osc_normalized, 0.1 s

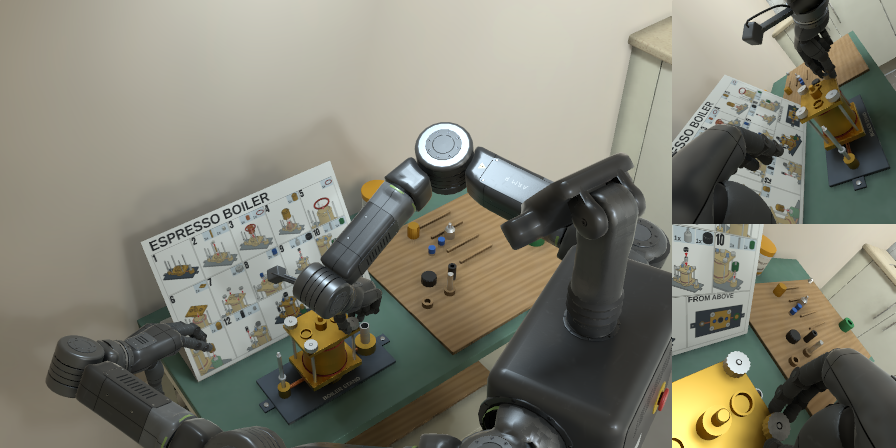R 443 -84 155, 0 -3 -100, 9 -100 3, 20, tips 14 29 124, 24 63 126, 6 64 126, -10 42 56, -22 42 51. L 596 195 208, -4 -28 -96, 10 95 -28, 96, tips 15 12 123, 21 -106 124, 4 -106 125, -13 -107 122, -28 -104 102. Base. Camera -147 727 1281, 45 -60 -66, -83 -56 -6

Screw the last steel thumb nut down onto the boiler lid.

[0.005, 0.000, 0.002, 0.005, 0.000, 0.268, 0.52, 0.000, 0.000, 0.000, 0.000, 0.000, 0.000, 0.000, 0.016, 0.002, 0.000, 0.000, 0.000, 0.000, 0.000, 0.000, 0.000, 0.000, 0.000, 0.000, 0.000, 0.000, -1.00, 0.000, 0.000, 0.000, 0.000, 0.000, 0.000, 0.000, 0.000, 0.000, 0.000, 0.000, 0.000, 0.000, 0.000, 0.000, 0.000, 0.000, 0.000]
